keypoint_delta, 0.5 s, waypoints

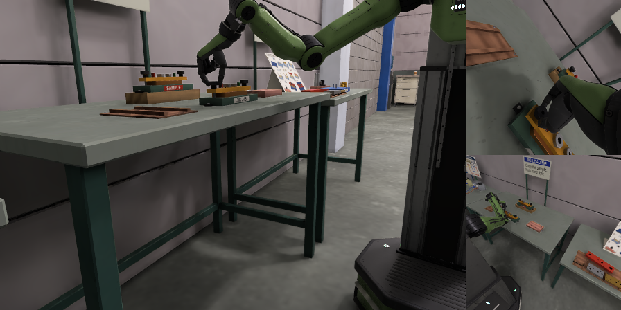R -59 15 978, 6 98 21, -96 0 28, 11, tips 9 28 124, 16 63 124, 6 44 63, -10 42 56. Base. Camera 944, -1 24 97, 100 2 0

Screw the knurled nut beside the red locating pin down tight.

R501494505489503489511503487t517545476i508461477m500501499r500501500 B500500500
